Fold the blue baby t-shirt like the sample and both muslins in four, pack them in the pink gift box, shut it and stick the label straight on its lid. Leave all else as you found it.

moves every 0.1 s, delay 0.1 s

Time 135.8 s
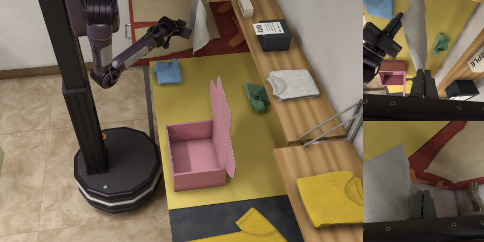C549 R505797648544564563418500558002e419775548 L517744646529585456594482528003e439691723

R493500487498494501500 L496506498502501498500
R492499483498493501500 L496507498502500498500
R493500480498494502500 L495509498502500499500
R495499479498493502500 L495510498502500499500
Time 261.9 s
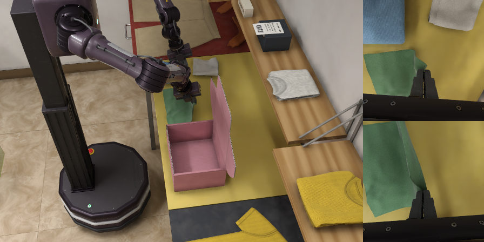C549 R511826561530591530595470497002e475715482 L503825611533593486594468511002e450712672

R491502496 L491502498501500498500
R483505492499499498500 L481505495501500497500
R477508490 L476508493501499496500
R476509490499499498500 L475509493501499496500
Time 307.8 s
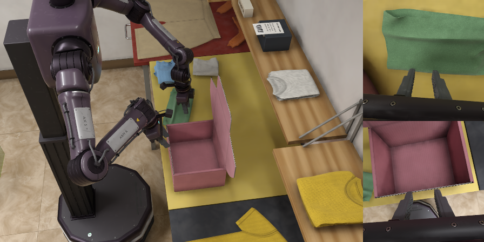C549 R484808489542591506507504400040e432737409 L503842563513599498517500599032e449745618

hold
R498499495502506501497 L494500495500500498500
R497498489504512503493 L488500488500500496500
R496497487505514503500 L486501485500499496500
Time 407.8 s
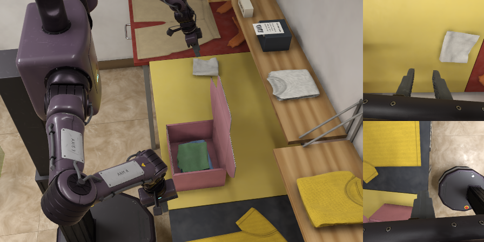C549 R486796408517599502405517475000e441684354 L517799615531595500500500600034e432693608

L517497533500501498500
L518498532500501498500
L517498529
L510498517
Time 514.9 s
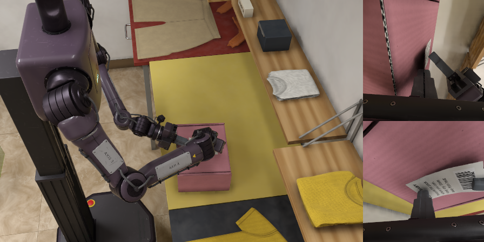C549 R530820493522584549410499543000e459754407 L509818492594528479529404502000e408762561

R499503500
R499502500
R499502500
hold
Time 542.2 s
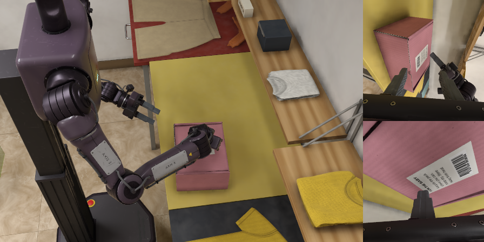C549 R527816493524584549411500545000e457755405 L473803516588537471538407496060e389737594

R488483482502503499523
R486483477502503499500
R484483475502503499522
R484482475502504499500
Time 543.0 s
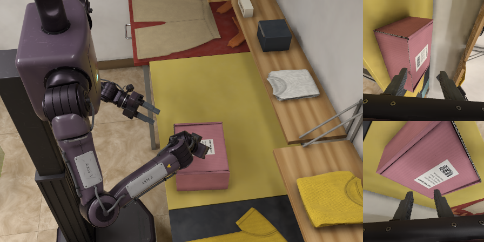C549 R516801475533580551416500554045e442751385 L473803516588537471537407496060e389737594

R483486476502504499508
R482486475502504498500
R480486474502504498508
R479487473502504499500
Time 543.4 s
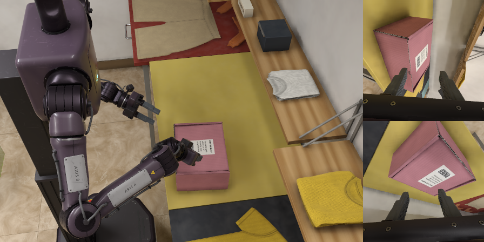C549 R508795464538578551420500560061e432743373 L473803516588537471537407496060e389737594

R479487473502504499508
R480488473502504498500
R480489475502504498500
R486492484
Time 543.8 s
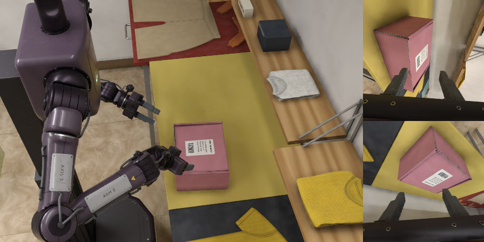C549 R499789452543575550424500564070e422727361 L473803516588537471537407496060e389737594

R494497494e497487494
hold
hold
hold
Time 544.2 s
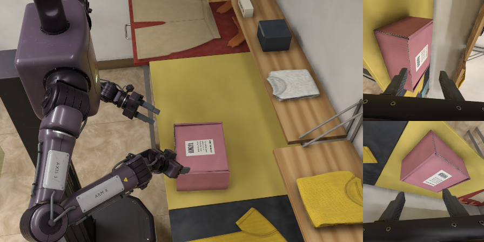C549 R497788449543575550424500565070e419719357 L473803516588537471538407496060e389737594

R498499500
hold
hold
hold
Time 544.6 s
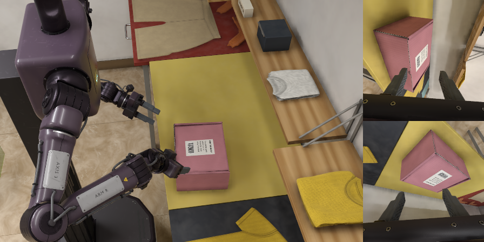C549 R497788449544575550424500565070e419719357 L473803516588537471537407496060e389737594

hold
hold
hold
hold
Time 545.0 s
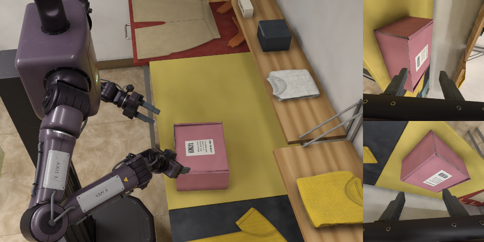C549 R497788449543575550424500565070e419719357 L473803516588537471538407496060e389737594

hold
hold
hold
hold
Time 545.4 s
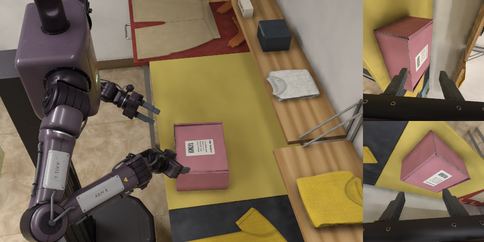C549 R497788449543575550424500565070e419719357 L473803516588537471538407496060e389737594

done
